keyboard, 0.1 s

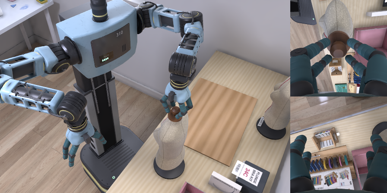R -207 811 503, 0 100 0, 75 0 66, 112, tips 19 -66 131, 19 66 131, -19 66 131, -19 -66 131. L 110 781 648, 0 100 0, 77 0 -64, 29, tips 19 23 131, 19 -23 131, -19 -21 131, -19 22 131. Base. Camera 1996, 0 74 68, 100 0 0

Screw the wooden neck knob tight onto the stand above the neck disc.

L> q11 x3
